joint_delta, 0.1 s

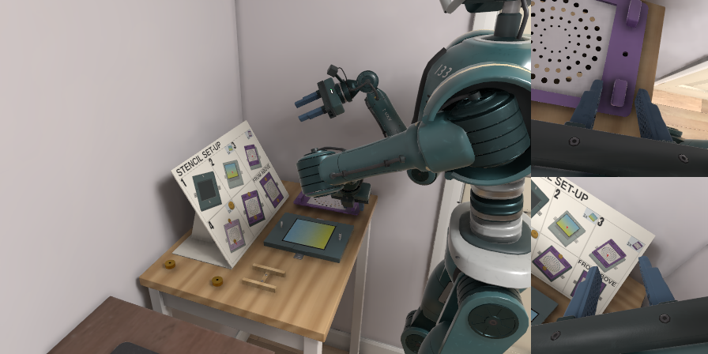R joints 12 9 13 131 -148 81 131, 503 -249 321, 87 27 -41, 47 -71 52, 46. L joints 63 -9 -111 74 -114 33 3, 323 -232 36, -1 -58 -82, -100 1 1, 40. Torso joints 494. Base. Camera 115 861 674, 38 -81 -44, -91 -40 -4

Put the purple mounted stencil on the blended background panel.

L499501501502491501512460 B500500500
